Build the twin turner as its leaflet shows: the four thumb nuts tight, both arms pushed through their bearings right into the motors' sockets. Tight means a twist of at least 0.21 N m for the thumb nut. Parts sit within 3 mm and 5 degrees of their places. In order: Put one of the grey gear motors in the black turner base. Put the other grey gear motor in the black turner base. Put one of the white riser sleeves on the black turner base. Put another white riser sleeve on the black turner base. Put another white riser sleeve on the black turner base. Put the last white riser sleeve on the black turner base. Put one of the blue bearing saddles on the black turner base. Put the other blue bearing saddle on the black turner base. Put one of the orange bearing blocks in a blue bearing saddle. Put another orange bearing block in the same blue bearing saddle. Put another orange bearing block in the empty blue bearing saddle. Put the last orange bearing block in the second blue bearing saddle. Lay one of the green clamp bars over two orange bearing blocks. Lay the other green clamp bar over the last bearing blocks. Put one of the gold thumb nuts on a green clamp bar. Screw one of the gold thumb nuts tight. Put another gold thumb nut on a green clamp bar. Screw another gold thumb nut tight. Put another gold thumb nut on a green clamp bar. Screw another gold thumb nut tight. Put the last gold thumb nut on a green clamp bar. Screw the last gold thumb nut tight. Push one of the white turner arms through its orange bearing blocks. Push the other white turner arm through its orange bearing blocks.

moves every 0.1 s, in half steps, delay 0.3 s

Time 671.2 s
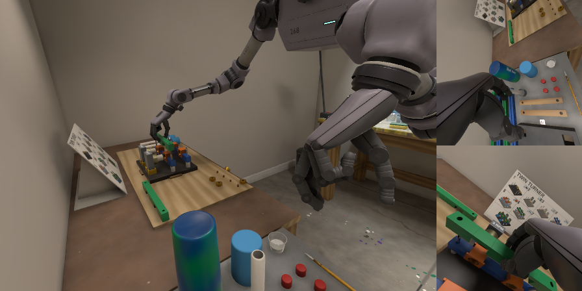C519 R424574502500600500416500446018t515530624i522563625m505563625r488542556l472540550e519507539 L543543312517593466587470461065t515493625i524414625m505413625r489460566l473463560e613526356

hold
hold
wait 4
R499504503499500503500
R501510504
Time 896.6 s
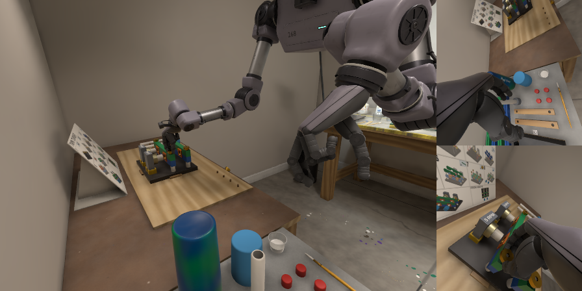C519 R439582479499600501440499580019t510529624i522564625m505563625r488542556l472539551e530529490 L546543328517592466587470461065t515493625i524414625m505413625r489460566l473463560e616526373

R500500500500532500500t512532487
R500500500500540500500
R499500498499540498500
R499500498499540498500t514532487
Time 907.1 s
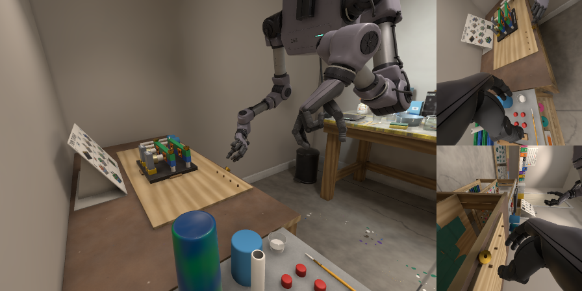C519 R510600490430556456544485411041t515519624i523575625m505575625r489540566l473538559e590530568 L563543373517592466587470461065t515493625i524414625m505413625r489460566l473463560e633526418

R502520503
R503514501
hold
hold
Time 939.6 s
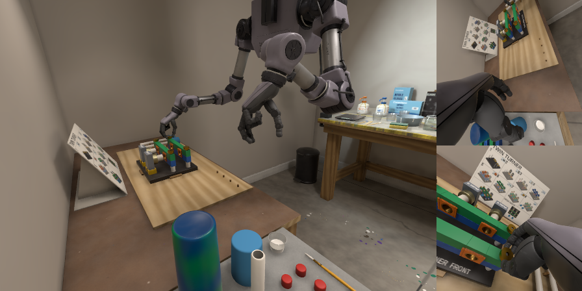C519 R424582541500600498405499468020t514530624i522566626m505563624r488542556l472540551e522530581 L530543389517592466587470460065t515493625i524414625m505413625r489460566l473463560e599526433

R498498497500608500500t503515496m500496499
R498498497501608497500t502514496i499491497m500497499
R498498497501606497500t502513496i499492497m500498499
R498498497501608497500t503512497i499493498m500499500
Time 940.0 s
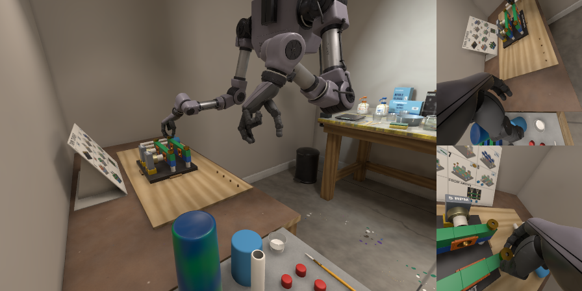C519 R424582541499600497410500543020t515529624i522565626m505563624r488543556l472540551e523532563 L530543389517592466587470460065t515493625i524414625m505413625r489460566l473463560e599526433

R499498498501602497500t503509498i500495499
R499496498502580496500t501503500i500498500m500499500
R500498500502552496500t500499500i500499500m500499500
R500498500502526499500i500500499m500500499
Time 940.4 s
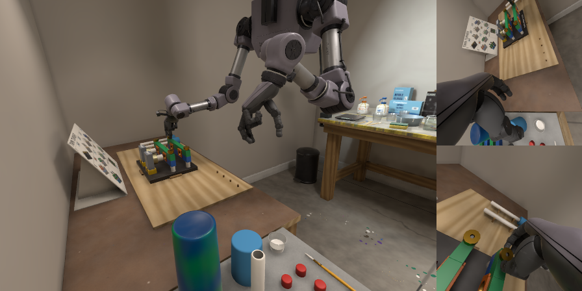C519 R424582541498600497465502594021t514529624i522566625m505564625r488543556l472540551e510527548 L530543389517592466587470460065t515493625i524414625m505413625r489460566l473463560e599526433

R497500499500500500500t501499500i500501500
R500502500500454500500m500501500
R500500500501412502500t501498500i500503500m500503500
R503502501501390502500t501496500i500504500m500504500
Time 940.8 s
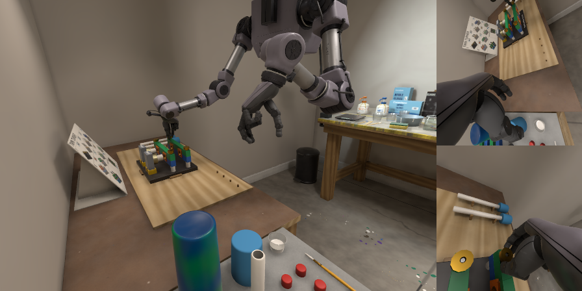C519 R424582541498600498507502600024t513526625i522566626m505565625r488543556l472540551e499521542 L530543389517592466587470460065t515493625i524414625m505413625r489460566l473463560e599526433

R501500502502386503500t500497500i500503500
R499498503502386503500m500501500
R501500502502386503500r500498504l500499504
R498500501499388503500m500501500r500499505l501497505
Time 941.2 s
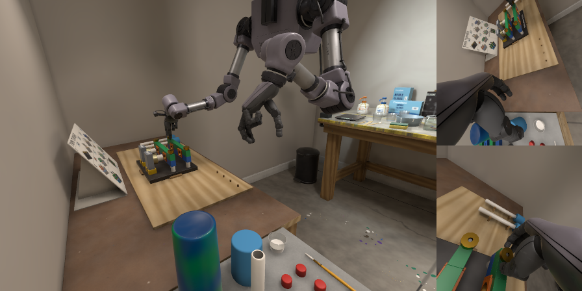C519 R424582541499600498457502590029t514524625i523570626m505568625r488543556l472540551e511528549 L530543389517592466587470460065t515493625i524414625m505413625r489460566l473463560e600526433

R498500501499384503500t501500500r500499505l501498506
R498498501499384503500r500499505l500499505
R500498500498392504500t501499500i500501500m500502501r500499505
R498498501498418504500t500499500r500499504l500500502
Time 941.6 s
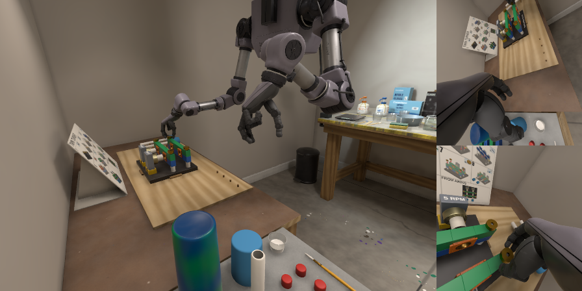C519 R424582541500600499405500531032t514523625i523571626m505569625r488542559l473539554e523532565 L530543389517593466587470460065t515493625i524414625m505413625r489460566l473463560e600526433

R498498501498446501500m500501500
R499498498497474499500
hold
R500500500500498500500
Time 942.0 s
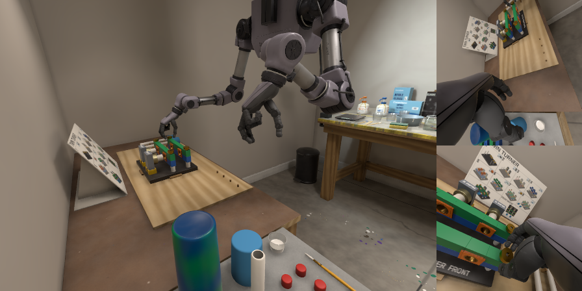C519 R424582541498600499409498458034t515522625i523572626m505572626r489541565l473538559e521530583 L530543389517593466587470460065t515493625i524414625m505413625r489460566l473463560e600526433

hold
R500500500
hold
hold
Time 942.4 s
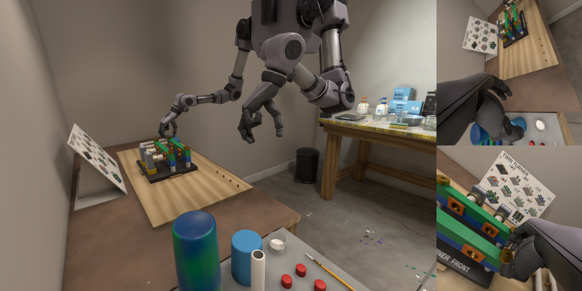C519 R424582541499600498415498448035t515522625i523572626m505572625r489540566l473537559e519528585 L530543389517592466587470460065t515493625i524414625m505413625r489460566l473463560e600526433

hold
R501502502
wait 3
R501500497
R502500496t500503500i500497500m500499500
Rt500506500i499494500m500495500
Rt500509500i499491500m500492500
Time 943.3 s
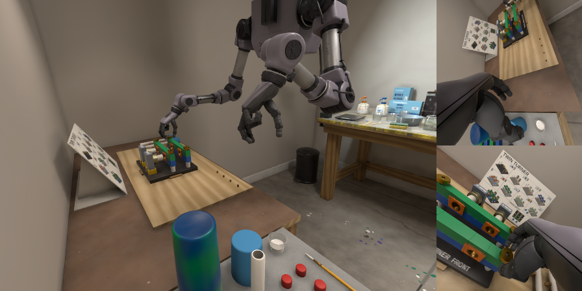C519 R424582541498600498415498448035t515522625i523572626m505572625r489540566l473537559e520528585 L530543389517592466587470460065t515493625i524414625m505413625r489460566l473463560e599526433

Rt500510500m500490500
Rt500500499i500498500m500495500
Rt501507497i500495498m500498498
R500502500t502520493i499489496m500493496r500500498l500500498
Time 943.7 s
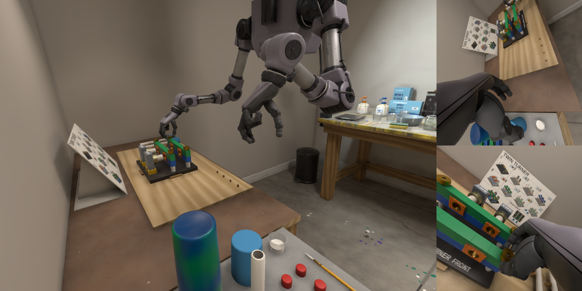C519 R424582541498600498415498448025t515527625i522566626m505567625r489540566l473537559e520529585 L530543389517592466587470460065t515493625i524414625m505413625r489460566l473463560e599526433

Rt503531488i499484494m500487493r500500497
Rt503532487i499483494m500486494l500500497
Rr500500497
R500498500500504500500r500500497l500500498
